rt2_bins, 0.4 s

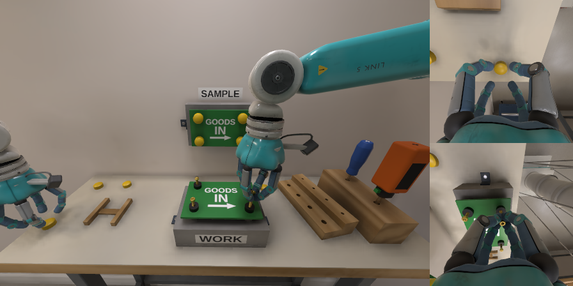R 391 -79 129, -8 4 -100, -69 72 8, 0, tips 0 -5 124, 7 0 123, 0 8 124, -7 0 123. L 411 426 38, 1 0 -100, -71 -70 0, 40, tips 0 27 123, 27 0 123, 0 -27 123, -27 0 123. Base. Head 0 25. Camera 168 0 347, 91 0 -42, 0 -100 0

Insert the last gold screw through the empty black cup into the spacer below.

0 127 131 126 128 128 128 255 128 128 128 127 128 127 128 128 128 127 128 128 128 128 128 128 128 128 174 128 128 128 128 128 128 128 128 128 128 128 128 128 128 128 128 128
